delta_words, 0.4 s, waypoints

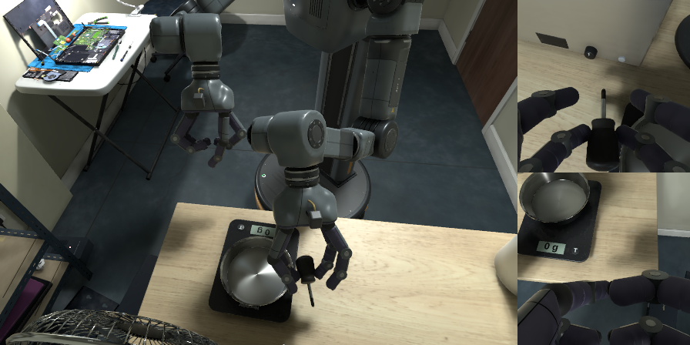R -125 554 502, 0 84 -55, -100 0 1, 0, tips 0 0 176, 22 14 130, -22 13 130, -22 -13 130. L 74 597 246, 7 78 -62, -99 1 -11, 51, tips 22 35 176, 22 -35 176, -22 -22 177, -22 22 178. Camera 1586, -3 77 64, 100 3 0

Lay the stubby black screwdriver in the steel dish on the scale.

R left 39 up 28 away 55 tipaway 1 ccw 4t500499501i500500500m500500500r500500500 L left 90 up 8 away 26 cw 15 tipleft 1 open 1t500500500i500500500m500509498r500491497
